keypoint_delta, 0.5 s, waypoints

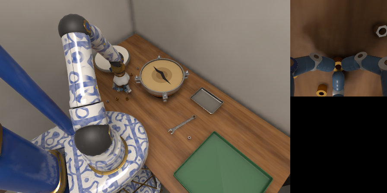R -187 871 632, 0 100 -2, 97 1 23, 12, tips 0 -14 132, 13 6 133, -12 6 132. Base. Camera 1642, -6 83 55, 100 7 0

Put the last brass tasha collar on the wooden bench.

R501502500493500499506501502t500497500i503502500m496502500
